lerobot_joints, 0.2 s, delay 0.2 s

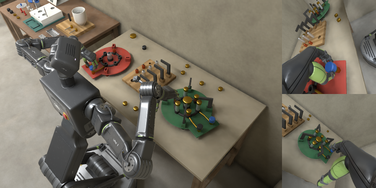R joints 62 108 -23 133 -76 82 -145, 297 -360 1154, 1 0 -100, 100 -1 1, 96, tips 15 -12 123, 21 106 124, 4 106 125, -13 107 122, -28 104 102. L joints 85 96 -98 117 116 -55 -59, 328 351 912, 0 0 -100, -39 92 0, 24, tips 15 -28 124, 25 -66 125, 6 -68 124, -10 -43 56, -22 -42 51. Torso joints 409. Base. Camera -256 -847 2082, 42 50 -76, 72 -69 -6
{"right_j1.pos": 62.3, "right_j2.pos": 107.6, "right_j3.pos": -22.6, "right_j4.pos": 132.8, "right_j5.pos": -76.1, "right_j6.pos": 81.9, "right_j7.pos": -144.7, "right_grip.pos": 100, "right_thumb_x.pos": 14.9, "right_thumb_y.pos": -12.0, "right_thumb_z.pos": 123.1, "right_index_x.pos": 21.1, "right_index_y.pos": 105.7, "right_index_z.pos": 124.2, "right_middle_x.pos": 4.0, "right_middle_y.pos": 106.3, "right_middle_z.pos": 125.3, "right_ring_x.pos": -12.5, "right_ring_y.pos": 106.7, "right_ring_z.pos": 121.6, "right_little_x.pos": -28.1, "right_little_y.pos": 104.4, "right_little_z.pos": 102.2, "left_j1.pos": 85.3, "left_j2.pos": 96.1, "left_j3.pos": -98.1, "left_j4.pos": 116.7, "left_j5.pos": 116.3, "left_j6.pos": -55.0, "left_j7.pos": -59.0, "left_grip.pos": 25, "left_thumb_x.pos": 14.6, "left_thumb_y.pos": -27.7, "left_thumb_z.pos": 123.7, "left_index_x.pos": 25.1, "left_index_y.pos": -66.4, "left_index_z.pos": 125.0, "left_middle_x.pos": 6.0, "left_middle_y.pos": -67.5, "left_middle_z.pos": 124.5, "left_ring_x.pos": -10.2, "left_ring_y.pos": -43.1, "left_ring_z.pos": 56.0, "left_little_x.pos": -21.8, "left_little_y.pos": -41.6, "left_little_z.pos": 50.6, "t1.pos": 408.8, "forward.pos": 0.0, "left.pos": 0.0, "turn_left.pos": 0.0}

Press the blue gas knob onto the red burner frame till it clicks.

{"right_j1.pos": 62.3, "right_j2.pos": 107.5, "right_j3.pos": -22.6, "right_j4.pos": 132.8, "right_j5.pos": -76.1, "right_j6.pos": 81.9, "right_j7.pos": -144.7, "right_grip.pos": 100, "right_thumb_x.pos": 14.9, "right_thumb_y.pos": -12.0, "right_thumb_z.pos": 123.1, "right_index_x.pos": 21.1, "right_index_y.pos": 105.6, "right_index_z.pos": 124.3, "right_middle_x.pos": 3.9, "right_middle_y.pos": 106.3, "right_middle_z.pos": 125.3, "right_ring_x.pos": -12.6, "right_ring_y.pos": 106.7, "right_ring_z.pos": 121.6, "right_little_x.pos": -28.2, "right_little_y.pos": 104.3, "right_little_z.pos": 102.2, "left_j1.pos": 84.2, "left_j2.pos": 95.7, "left_j3.pos": -99.0, "left_j4.pos": 116.1, "left_j5.pos": 116.1, "left_j6.pos": -53.3, "left_j7.pos": -60.1, "left_grip.pos": 10, "left_thumb_x.pos": 19.3, "left_thumb_y.pos": -61.6, "left_thumb_z.pos": 109.1, "left_index_x.pos": 21.4, "left_index_y.pos": -46.3, "left_index_z.pos": 117.4, "left_middle_x.pos": 5.4, "left_middle_y.pos": -50.9, "left_middle_z.pos": 117.6, "left_ring_x.pos": -10.5, "left_ring_y.pos": -42.5, "left_ring_z.pos": 55.9, "left_little_x.pos": -21.1, "left_little_y.pos": -40.8, "left_little_z.pos": 51.1, "t1.pos": 408.8, "forward.pos": 0.0, "left.pos": 0.2, "turn_left.pos": 0.0}
